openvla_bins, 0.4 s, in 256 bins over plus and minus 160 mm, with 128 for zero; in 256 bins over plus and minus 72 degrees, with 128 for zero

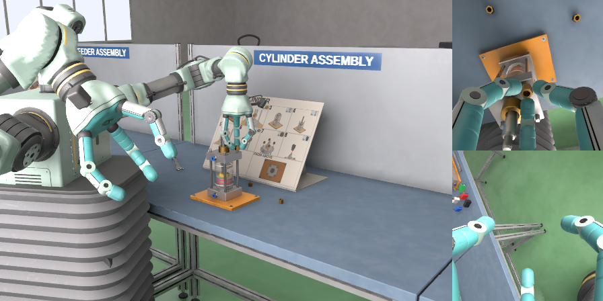R -116 29 698, 63 77 -5, -69 59 43, 86, tips 0 -51 147, 45 25 147, -45 25 147. L 33 -18 1443, 1 97 24, 88 10 -47, 16, tips 0 16 146, 15 -8 146, -14 -8 146. Base. Camera 504, -2 -97 -24

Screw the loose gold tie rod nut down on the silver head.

128 128 128 128 128 128 155 128 128 128 128 128 128 128 128 128 128 125 127 128 128 128 34 128 129 128 129 127 128 128 128 128 128 128 128
